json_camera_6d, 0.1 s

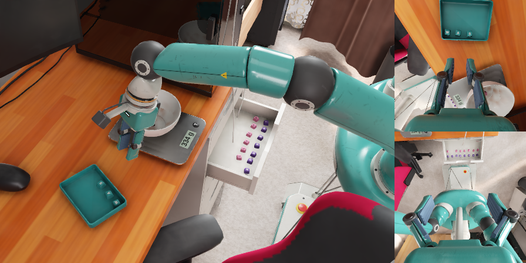R 227 -366 914, -7 65 76, 38 -68 62, 96. L -153 37 943, -28 73 62, -65 -62 44, 24. Camera 1116, 7 -65 -76
{"right": {"position": [0.227, -0.366, 0.914], "rotation": [-0.923, -0.327, 0.200, 0.378, -0.684, 0.624], "gripper": 0.096}, "left": {"position": [-0.153, 0.037, 0.943], "rotation": [-0.708, 0.282, -0.647, -0.648, -0.624, 0.437], "gripper": 0.024}}

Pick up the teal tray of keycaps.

{"right": {"position": [0.227, -0.366, 0.914], "rotation": [-0.923, -0.327, 0.200, 0.378, -0.684, 0.624], "gripper": 0.096}, "left": {"position": [-0.172, 0.083, 0.920], "rotation": [-0.692, 0.242, -0.681, -0.656, -0.605, 0.452], "gripper": 0.024}}
